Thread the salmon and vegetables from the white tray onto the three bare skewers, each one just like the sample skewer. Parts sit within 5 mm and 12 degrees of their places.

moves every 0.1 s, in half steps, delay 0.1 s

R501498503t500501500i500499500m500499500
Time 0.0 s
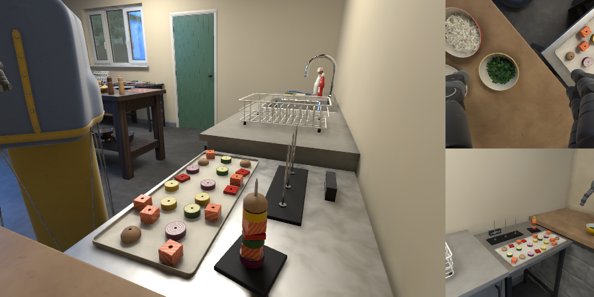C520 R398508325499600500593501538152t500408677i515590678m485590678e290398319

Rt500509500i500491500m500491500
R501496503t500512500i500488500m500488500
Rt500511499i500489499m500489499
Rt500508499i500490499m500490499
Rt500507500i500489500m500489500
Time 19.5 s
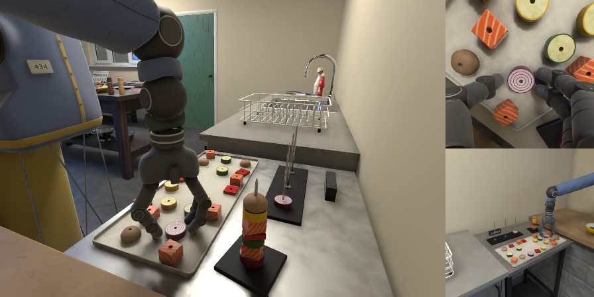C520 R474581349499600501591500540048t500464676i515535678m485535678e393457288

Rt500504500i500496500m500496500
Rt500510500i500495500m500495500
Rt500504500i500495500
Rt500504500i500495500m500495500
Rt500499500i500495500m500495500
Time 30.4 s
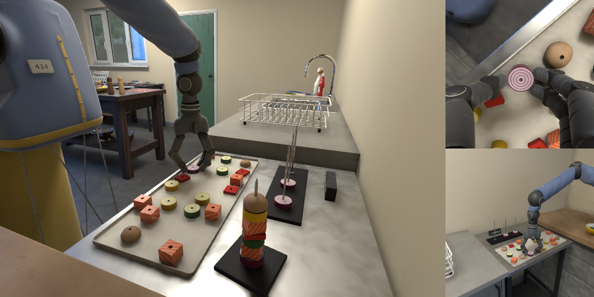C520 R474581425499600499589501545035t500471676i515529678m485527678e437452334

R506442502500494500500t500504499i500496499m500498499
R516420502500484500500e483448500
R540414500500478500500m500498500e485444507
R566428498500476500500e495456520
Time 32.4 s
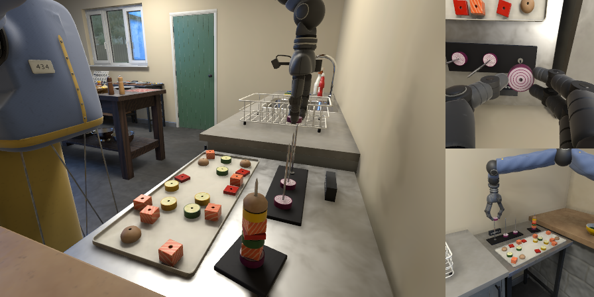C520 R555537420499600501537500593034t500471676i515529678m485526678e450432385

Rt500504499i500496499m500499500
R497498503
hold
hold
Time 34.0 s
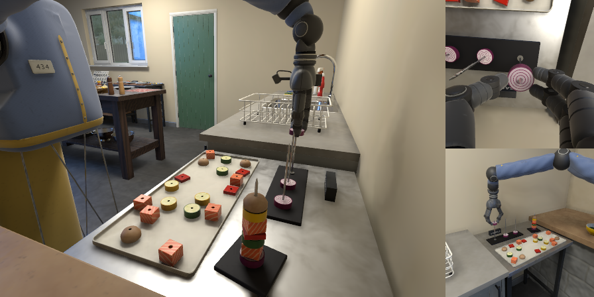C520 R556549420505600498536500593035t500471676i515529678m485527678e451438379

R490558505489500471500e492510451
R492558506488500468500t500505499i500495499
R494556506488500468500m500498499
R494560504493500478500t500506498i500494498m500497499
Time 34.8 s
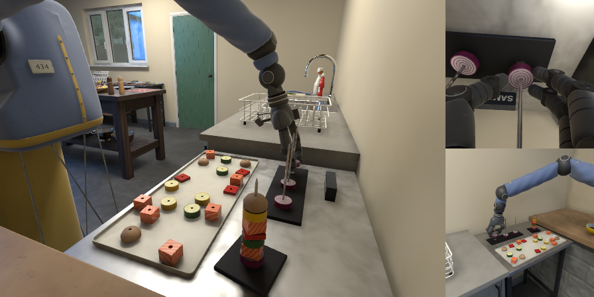C520 R555575420530594488537500593033t500471676i515529678m485525677e451446368

R497520503
R497508503
hold
R499498502
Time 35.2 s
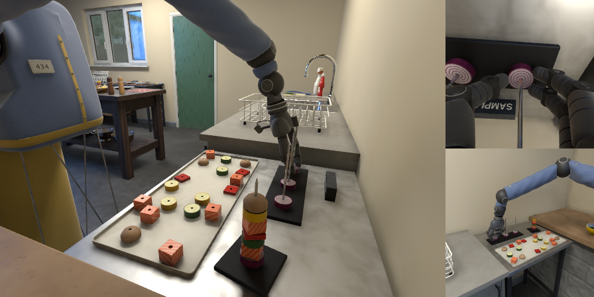C520 R555578420531594488537500593033t500471676i515529678m485525677e452448369

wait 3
R497494501
hold
R499494502
hold
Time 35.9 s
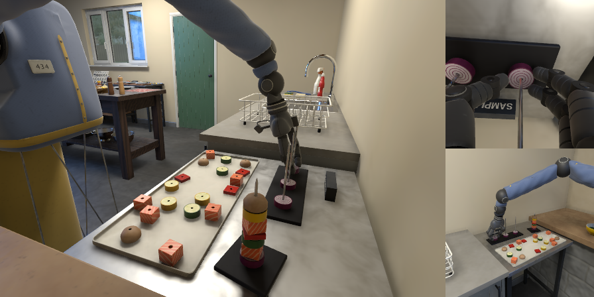C520 R555578420531594488536500593033t500472676i515529678m485525677e452448368

hold
hold
Rt500502499i500497499
R499496502t500499500i500499500m500499500
R499494502t500498500i500501500m500502500
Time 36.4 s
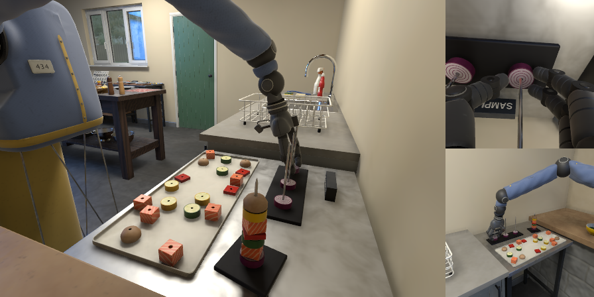C520 R555577420531594488536500593033t500471676i515529678m485525677e452448368

R497492501t500497500i500503500m500504500
R495482502499500502500t500497500i500504500m500505500
R490472505501500504500t500497500m500506500
R467472514502498505500t500497500m500505500
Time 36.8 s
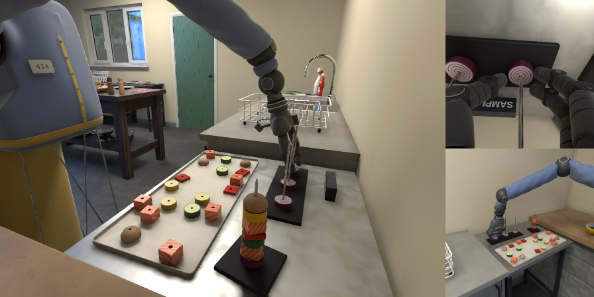C520 R555576420530595488537500593039t500468676i515532678m485528677e451447368

R442482515504496508500m500504501
R426488488503496510500m500503501e479482457
R422490457505498510500e472482437
R421490436504498512500e464484423
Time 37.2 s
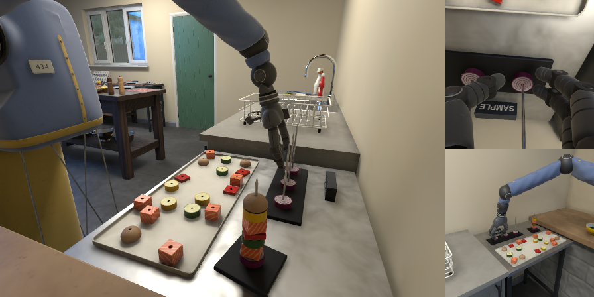C520 R542572419525596491534500594046t500465676i515534678m485533678e446440358

R427492425504496512500t500499500e460488420
R432492423504496512500e458490421
R430494422502498511500e457494423
R430494422502498511500e454494426
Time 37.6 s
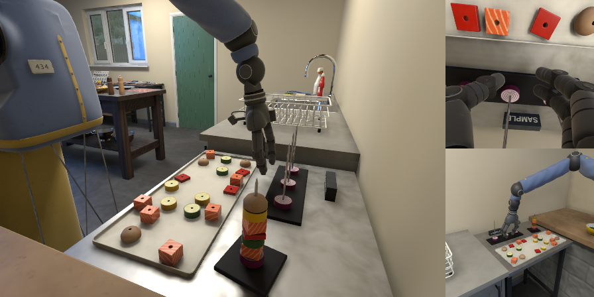C520 R529570405519598494532499595047t500465676i515534678m485534678e439437344

R432492423502496511500e453494430
R432490423502496511500e450496431
R432492423504498512500e449514422
R433492421504498512500e447530417
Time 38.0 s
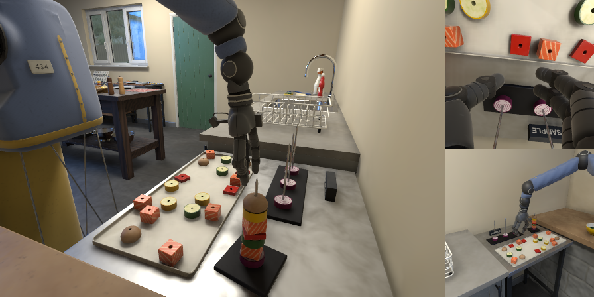C520 R512569386511599497530500596047t500464676i515534678m485534678e424436323

R433494421502498511500
R437494427502498511500
R444494438500498511500
R462504459499498508500
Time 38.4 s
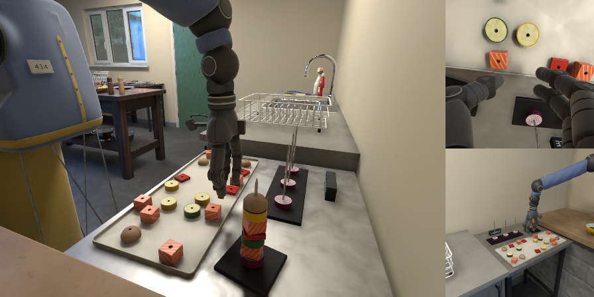C520 R499568371504600500528499596047t500464676i515534678m485534678e415438312

R480516480500498506500
R491514495
hold
R499496502500500500500
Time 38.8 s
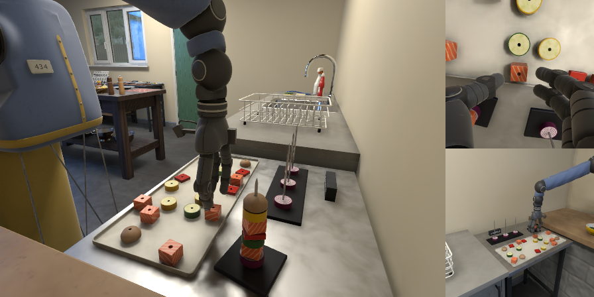C520 R494571364500600500527500596047t500464676i515534678m485534678e411440307

hold
R499498502t500503500i500497500m500497500
R499510504t500502500i500498500m500498500e506506502
R499522504501500498500t500502500i500498500m500498500
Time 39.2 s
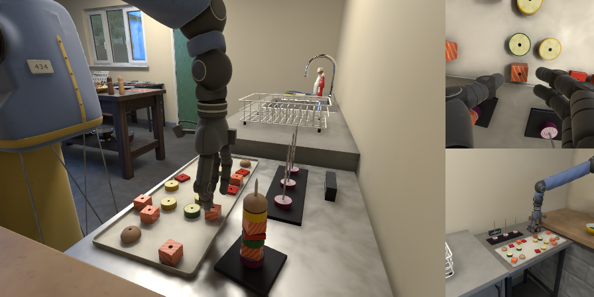C520 R494571364500600500527500596044t500466676i515533678m485533678e412440308

R497532501t500501500i500498500m500498500e503540486
R496534501503500499500t500505499i500496499m500496499e503558480
R497530501t500501500i500499500m500499500e503548484
R499518502i500501500m500501500e503526492
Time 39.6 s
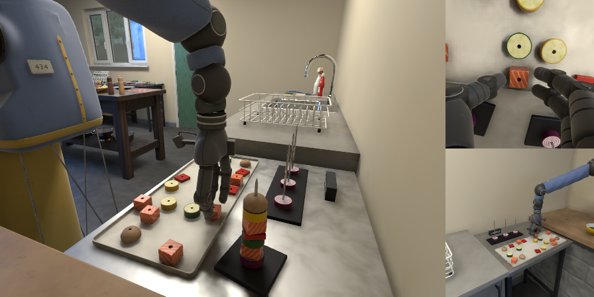C520 R494578364500600502527498596038t500469676i515530678m485530678e412448305

R499506504
R499500504
hold
hold
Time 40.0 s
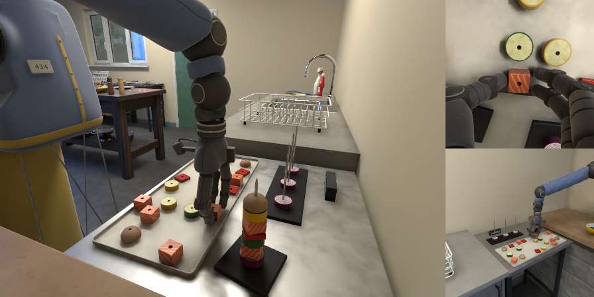C520 R494580364500600502527498596040t500468676i515531678m485531678e412449304

Rt500503500i500497500m500496500
Rt500504500i500496500
Ri500496500m500495500
Rt500504500i500496500m500496500
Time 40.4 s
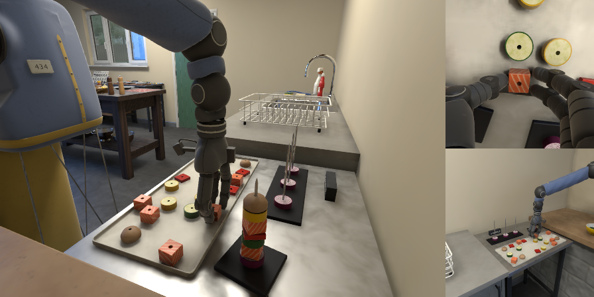C520 R494580364500600502527498596035t500471676i515528678m485528678e412449304

Rt500504500i500496500m500496500
Rt500499500i500501500m500499500
Rt500502499i500499499m500498499
Rt500504499i500497499m500496499
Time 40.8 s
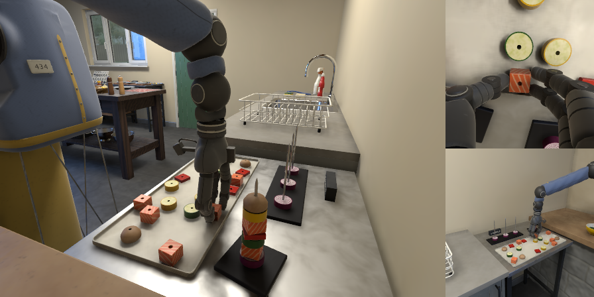C520 R494580364500600502527498596031t500472676i515526678m485525678e412449304

R497494501
R497474501t500504499
R501450504t500504499i500497500m500496499
R511424506498502499500
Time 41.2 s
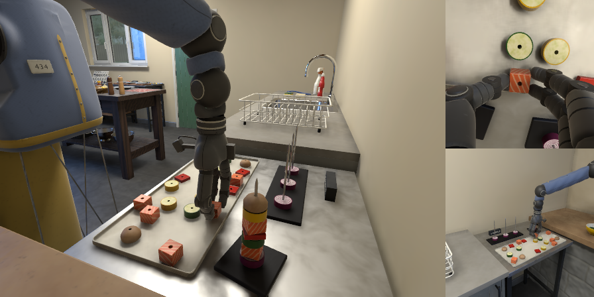C520 R494577364501600502527498596028t500474676i515525677m485524678e411448304

R523406508497504501500t500505499i500497499e502454520
R544404514499504502500i500496499e517452536
R564412518499506502500e533460550
R578420519
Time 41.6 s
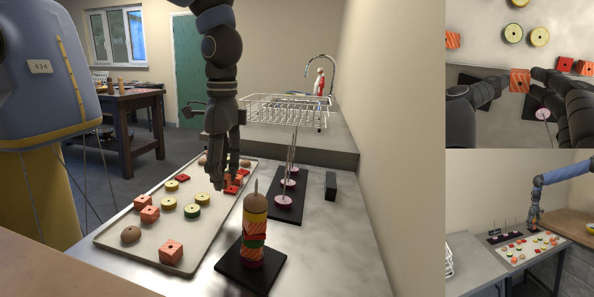C520 R503556367500600501530499595027t500474676i515525677m485524678e414437311

R582422521497506501500
R582426521
R584428521498504499500
R584440521498506499500e553478583
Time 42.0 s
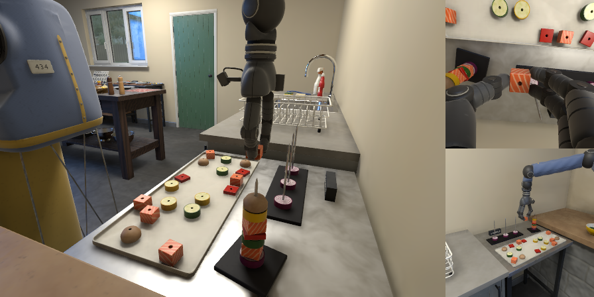C520 R519543370499600501533500594027t500474676i515524678m485524678e421432322

R583458523498506499500e553472595
R567480520e545484582
R547496512499502497500e534504553
R520502503
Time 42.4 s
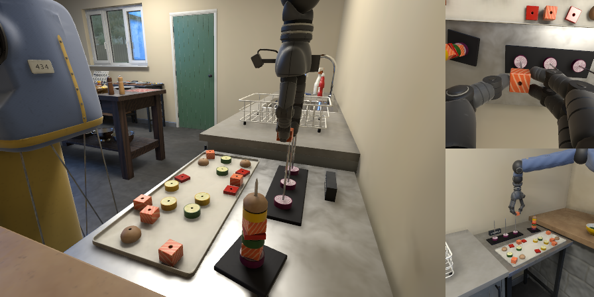C520 R536536374499600500537500593027t500474676i515524678m485524678e432427342

R504500501
hold
hold
hold
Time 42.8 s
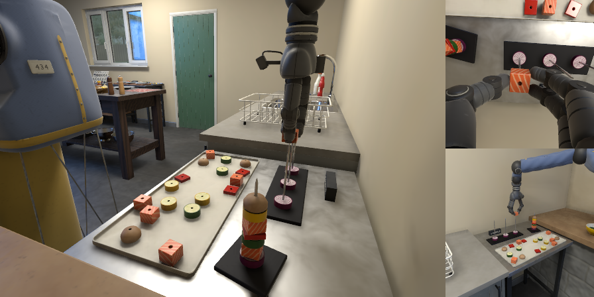C520 R537536374500600500537500593027t500474676i515524678m485524678e432427342

hold
hold
R499498504
hold
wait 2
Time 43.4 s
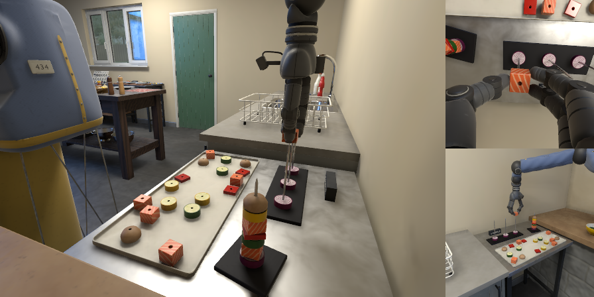C520 R537536375500600500537500593027t500474676i515524678m485524678e433427342

R497506501
R498516499
R498530499
R497540501
R497552503494500492500
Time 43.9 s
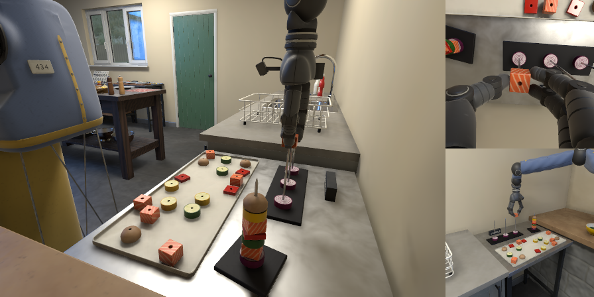C520 R537542374500600500537500593027t500474676i515524678m485524678e434431341

R494560504491500482500
R492564504489500473500e481526451
R492562504488500468500e478524450
R492562506488500468500e483528458
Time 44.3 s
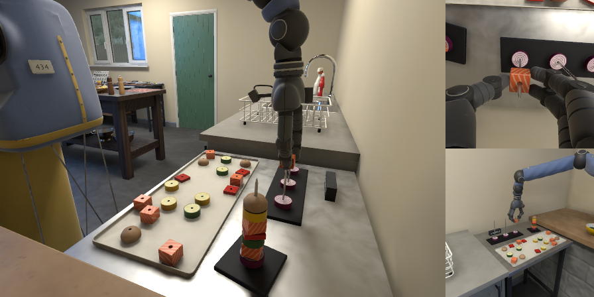C520 R537554374511599495537501593027t500475676i515524677m485524678e431435334

R494564506489500471500e492536468
R494560504494500481500
R497552503e509554482
R497540503e510556484
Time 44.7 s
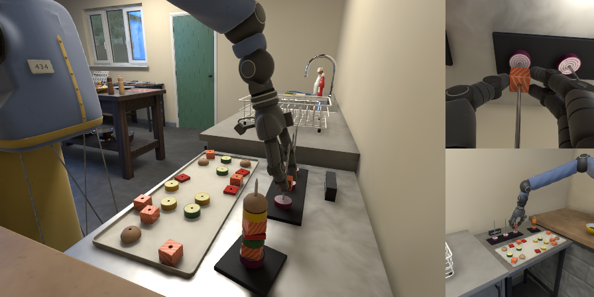C520 R536567374530595488537500593027t500474676i515524677m485524678e429440327

R497528501e507544487
R497510501e505528493
hold
hold
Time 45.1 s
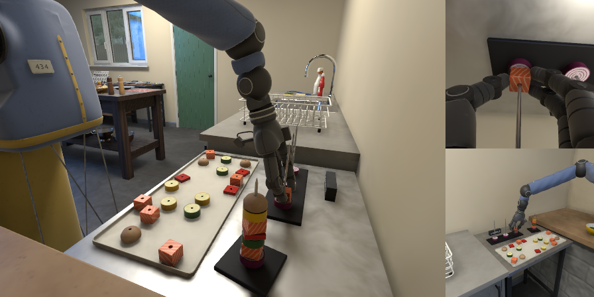C520 R536574374530595488537500593027t500474676i515524677m485524678e430448325

hold
Rt500502500i500498500m500498500
R499494502t500501500i500499500m500500501
Rt500498500i500502500m500502500
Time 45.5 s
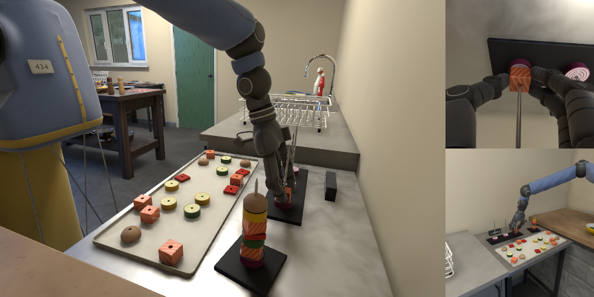C520 R536574374530595488537500593028t500474677i515525678m485525678e430448324

R499492504t500497500i500503500m500503500
R499480504499500502500t500496499i500504499m500504499
R494466504501502504500t500496500i500503500m500504500
R480464510502502505500i500503500m500503500
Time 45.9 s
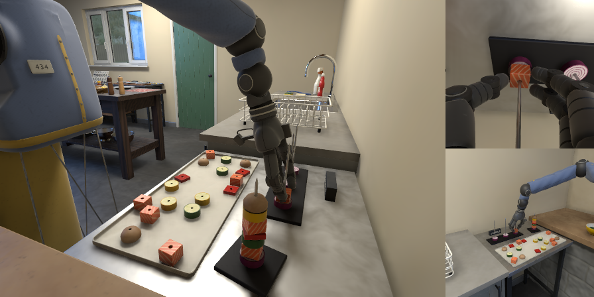C520 R536572375529595488537500593035t500471676i515528677m485528678e430448325

R459470513502502507500t500498500m500502500
R432482501503504510500e476486477
R412492484504506512500t500499500m500501500e462490459
R409496457506504513500i500501500e450498444
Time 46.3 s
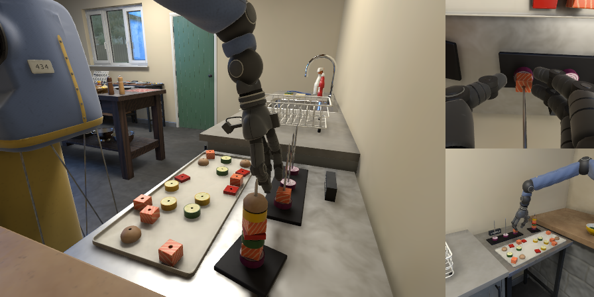C520 R525567375524597489539500592039t500468676i515530678m485530678e426443322

R414498438506504513500e442502437
R417500428506504513500e438504436
R417502428506504513500e435508437
R419498429504504512500e436508441
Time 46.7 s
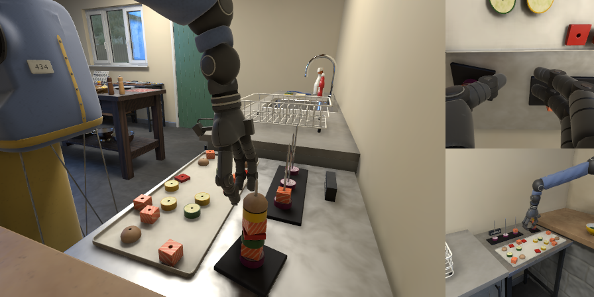C520 R505567359515599494542499591040t500468676i515531678m485530678e410442305

R417500428504504512500e433510442
R417500428504504512500e432510446
R419500429506506513500e433512451
R424498433504504512500e434514453
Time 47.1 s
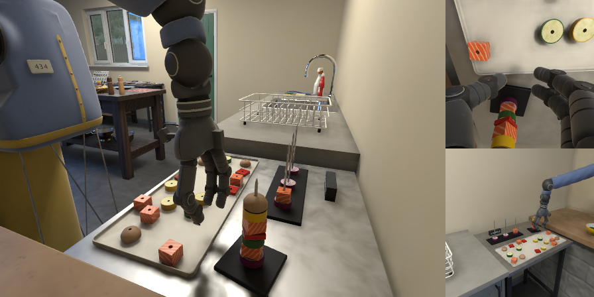C520 R489568345508600497545500589040t500468676i515531678m485530678e398443295

R430500439505504510500e443512463
R451510459503504510500
R473518480502502507500
R491514495
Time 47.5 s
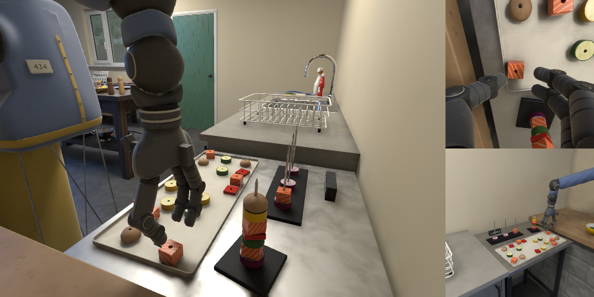C520 R476569334501600500547499588040t500468676i515531678m485530678e385445287

hold
R499496502
hold
hold
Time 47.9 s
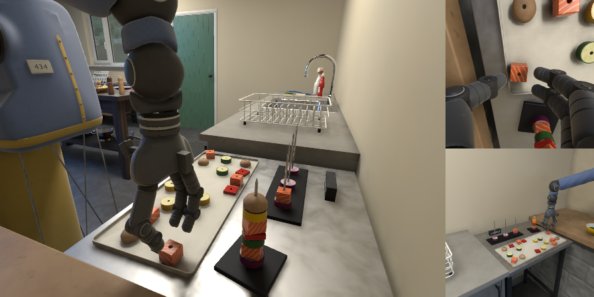C520 R476571333500600500547500588040t500468676i515531678m485530678e385446286

hold
hold
R499496502
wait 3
R499508502
R497518503
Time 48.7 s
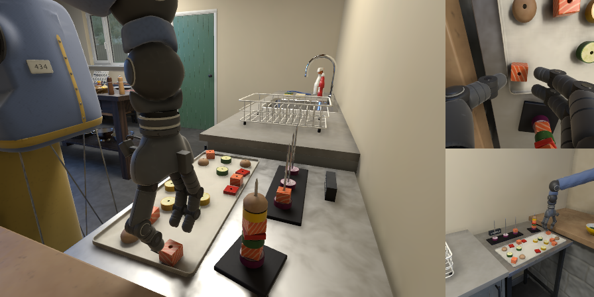C520 R476571333500600500547500588040t500468676i515531678m485530678e385447286

R497526503
R499528504
R499522502
R499514502499500497500
